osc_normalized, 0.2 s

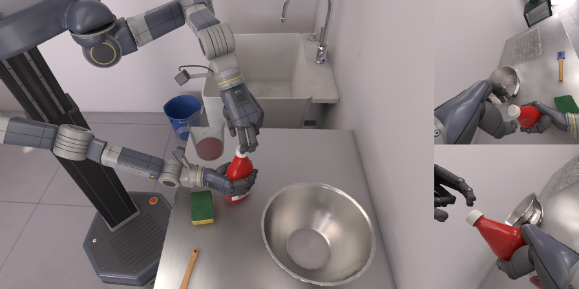R 544 362 117, 24 97 2, 97 -24 6, 15, tips 19 28 123, 20 65 123, 4 52 127, -12 54 120, -27 64 109. L 536 328 258, 1 0 -100, -98 21 -1, 46, tips 15 -16 124, 24 -77 125, 6 -77 125, -10 -40 67, -22 -39 60. Camera 906 17 793, -55 37 -75, 62 78 -8

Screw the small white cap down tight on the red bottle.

[0.000, 0.000, 0.000, 0.000, 0.000, 0.000, 0.99, 0.000, 0.000, 0.000, 0.000, 0.000, 0.000, 0.000, 0.000, 0.000, 0.000, 0.000, 0.000, 0.000, 0.000, 0.000, 0.000, 0.000, 0.000, 0.000, 0.000, 0.000, 0.04, 0.000, 0.000, 0.000, 0.000, 0.000, 0.000, 0.000, 0.000, 0.000, 0.000, 0.000, 0.000, 0.000, 0.000, 0.000]
